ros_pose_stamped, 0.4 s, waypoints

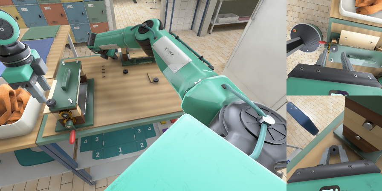R 835 -477 25, 23 -60 -77, -93 -36 0, 28. L 555 -40 210, 1 0 -100, 86 -51 1, 44. Base. Head -44 47. Camera 115 -56 534, 49 -47 -74, -69 -72 0
right_pose: {position: {x: 0.8353, y: -0.4772, z: 0.0253}, orientation: {x: 0.776, y: -0.532, z: 0.281, w: 0.191}}
right_gripper: {position: 0.0279}
left_pose: {position: {x: 0.5546, y: -0.0403, z: 0.2103}, orientation: {x: 0.870, y: 0.493, z: 0.005, w: 0.002}}
left_gripper: {position: 0.0437}
base: {forward: 0.0000, left: 0.0000, turn_left: 0.000}
head: {pan: -0.761, tilt: 0.823}

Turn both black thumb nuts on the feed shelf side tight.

right_pose: {position: {x: 0.8349, y: -0.4780, z: 0.0269}, orientation: {x: 0.775, y: -0.532, z: 0.281, w: 0.191}}
right_gripper: {position: 0.0001}
left_pose: {position: {x: 0.5545, y: -0.0402, z: 0.2104}, orientation: {x: 0.870, y: 0.493, z: 0.005, w: 0.002}}
